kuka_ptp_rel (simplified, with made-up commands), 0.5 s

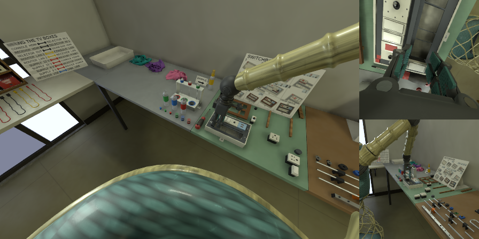R joints 133 20 40 122 -64 -48 -3, 590 -52 74, -1 -2 -100, -97 25 0, 43. Torso joints 579. Base. Camera 122 23 602, 60 20 -77, 31 -95 0

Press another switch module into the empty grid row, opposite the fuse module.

PTP_REL {A1 -0.56, A2 0.41, A3 -0.36, A4 0.61, A5 -1.99, A6 1.44, A7 1.24}
GRIP(33.6)
